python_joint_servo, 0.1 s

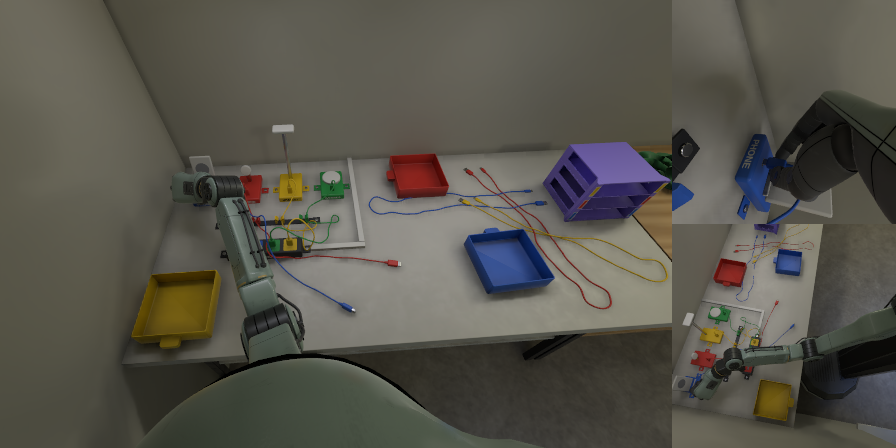R joints -7 32 76 29 -53 -88, 845 167 52, 73 -12 -67, 26 96 10, 1, tips 18 41 148, 22 69 150, 9 54 76, -13 51 68. Torso joints 547. Base. Head -17 51. Camera 102 -22 721, 60 -18 -78, -29 -96 0
arm.servo_j([-0.125, 0.558, 1.331, 0.502, -0.922, -1.532])
arm.gripper.move(0.001)
arm.move_thumb(0.018, 0.041, 0.148)
arm.move_index(0.022, 0.069, 0.150)
arm.move_middle(0.009, 0.054, 0.076)
arm.move_ring(-0.013, 0.051, 0.068)
torso.move(0.547)
base.move(0.000, 0.000, 0.000)
head.move(-0.298, 0.899)

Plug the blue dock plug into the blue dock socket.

arm.servo_j([-0.127, 0.559, 1.322, 0.502, -0.914, -1.530])
arm.gripper.move(0.000)
arm.move_thumb(0.022, 0.055, 0.144)
arm.move_index(0.024, 0.056, 0.146)
head.move(-0.295, 0.898)
